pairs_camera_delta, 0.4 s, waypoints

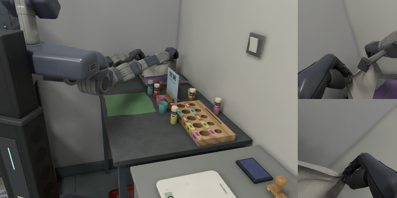R 160 -279 1621, 44 34 83, 21 -94 27, 0, tips 15 37 125, 21 50 125, 4 50 125, -12 47 122, -28 49 109. L -25 -259 1571, 67 38 64, -26 93 -27, 0, tips 14 -37 125, 21 -51 126, 4 -51 126, -12 -47 122, -28 -49 109. Base. Camera 1451, 3 -90 -44

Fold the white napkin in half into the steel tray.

R: position x=+4 y=+26 z=+0 rotation rx=-1.9 ry=+1.2 rz=+1.1 thumb thumb_x=+2 thumb_y=+15 thumb_z=-5 index index_x=+0 index_y=-8 index_z=-3 middle middle_x=+0 middle_y=-3 middle_z=-2 ring ring_x=+0 ring_y=+1 ring_z=+0 little little_x=+0 little_y=+0 little_z=+0 | L: position x=+3 y=+18 z=-6 rotation rx=-3.8 ry=+1.8 rz=+0.3 thumb thumb_x=+2 thumb_y=-17 thumb_z=-6 index index_x=-1 index_y=+9 index_z=-3 middle middle_x=+1 middle_y=+4 middle_z=-2 ring ring_x=+0 ring_y=+0 ring_z=+0 little little_x=+0 little_y=-1 little_z=+0 | base forward=+0 left=+0 turn_left=+0.0
